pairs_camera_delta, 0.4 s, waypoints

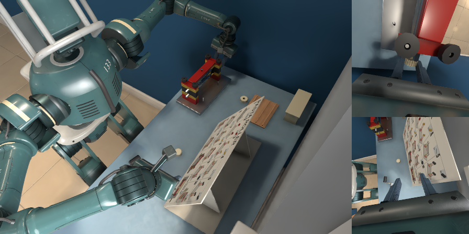R -22 155 728, 33 8 94, 84 43 -33, 50. L 206 -261 1279, -12 57 81, -78 -56 28, 30. Base. Camera 950, -7 -60 -80

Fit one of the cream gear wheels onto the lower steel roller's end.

L: position x=-5 y=+7 z=-4 rotation rx=+0.0 ry=+0.0 rz=-0.1 grip=-10 | base forward=+0 left=+0 turn_left=+0.0
